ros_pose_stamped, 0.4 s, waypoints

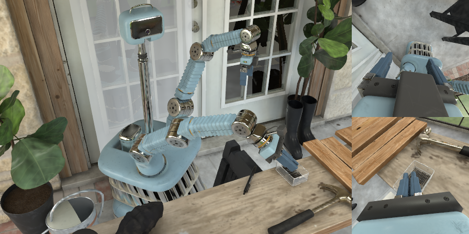R 752 -331 931, 80 5 -60, 6 -100 0, 8. L 425 203 936, 0 0 -100, 0 -100 0, 94. Camera 823 -1301 1766, -38 73 -57, 90 44 -4
right_pose: {position: {x: 0.7520, y: -0.3305, z: 0.9311}, orientation: {x: -0.895, y: -0.028, z: -0.445, w: 0.014}}
right_gripper: {position: 0.0078}
left_pose: {position: {x: 0.4247, y: 0.2026, z: 0.9361}, orientation: {x: -1.000, y: 0.000, z: 0.001, w: 0.000}}
left_gripper: {position: 0.0940}

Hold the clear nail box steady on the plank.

right_pose: {position: {x: 0.7510, y: -0.3303, z: 0.9352}, orientation: {x: -0.894, y: -0.029, z: -0.447, w: 0.014}}
right_gripper: {position: 0.0089}
left_pose: {position: {x: 0.4269, y: 0.1994, z: 0.9359}, orientation: {x: -1.000, y: 0.002, z: -0.005, w: -0.002}}
